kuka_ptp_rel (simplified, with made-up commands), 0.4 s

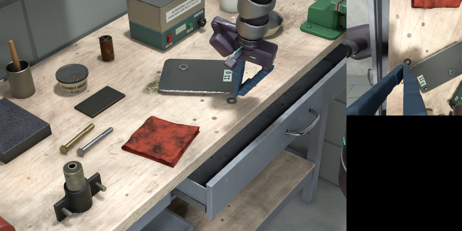R joints 6 11 -5 35 22 -1 73, 439 -89 35, 16 -15 -98, 98 -8 17, 0. Torso joints 307. Camera 154 1153 940, 29 -74 -61, -94 -33 -5

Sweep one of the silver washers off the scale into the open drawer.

PTP_REL {A1 -1.87, A2 0.41, A3 -3.14, A4 -0.43, A5 11.09, A6 0.81, A7 11.29}
GRIP(0.1)
